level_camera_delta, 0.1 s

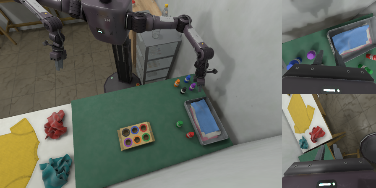R -541 789 610, -22 87 -45, 13 48 87, 28. L 460 870 513, 27 93 -26, -19 -21 -96, 38. Base. Camera 996, 3 89 46, 100 -3 0

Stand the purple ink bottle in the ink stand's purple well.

R500500500 L497499522505511490505 B500500500
